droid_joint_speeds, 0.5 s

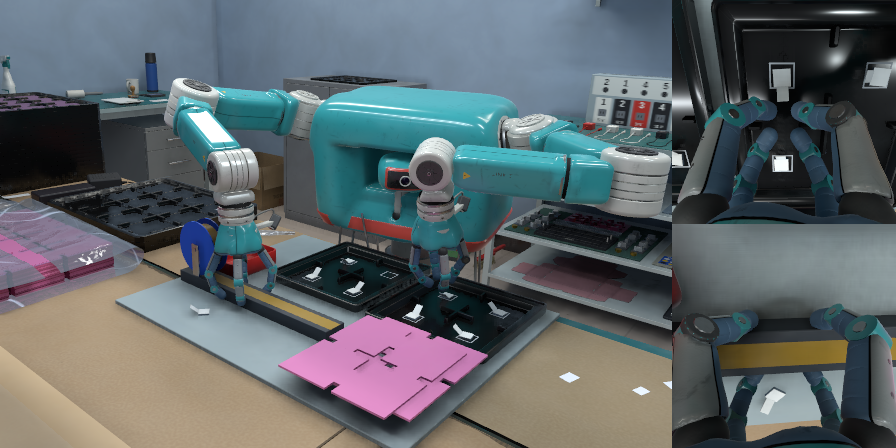R joints 102 38 -92 82 104 -71 26, 533 -89 775, 1 7 -100, 82 58 5, 58, tips 0 -37 122, 37 0 122, 0 34 122, -34 0 122. L joints 82 60 -65 120 103 -96 23, 363 206 807, -21 4 -98, -56 81 16, 22, tips 0 18 123, 18 0 123, 0 -17 123, -18 0 123. Torso joints 275. Base. Camera 1293 535 1219, -82 -48 -31, -51 86 2

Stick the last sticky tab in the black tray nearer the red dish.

[-0.02, -0.01, 0.00, -0.01, -0.01, 0.01, 0.00, 0.52, 0.000, -0.065, 0.026, 0.089, 0.006, 0.042, -0.006, 0.079, 0.038, -0.079, 0.006, 0.038, 0.00, 0.00, 0.00, -0.01, 0.00, 0.00, -0.01, 0.83, 0.000, 0.000, 0.000, 0.000, 0.000, 0.000, 0.000, 0.000, 0.000, 0.000, 0.000, 0.000, 0.000, 0.000, 0.000, 0.000]
